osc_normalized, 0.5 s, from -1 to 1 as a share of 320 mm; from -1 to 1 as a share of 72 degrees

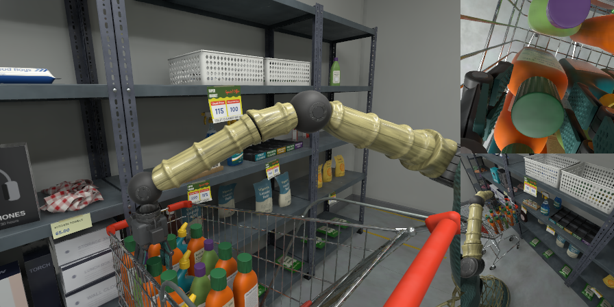R 999 -126 261, 0 0 -100, -79 -62 0, 60. Base. Camera 809 528 709, -5 -98 -21, -100 6 -4

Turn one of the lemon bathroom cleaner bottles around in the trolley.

[-0.001, -0.001, -0.003, 0.007, 0.000, 0.007, 0.68, 0.000, 0.000, 0.000]
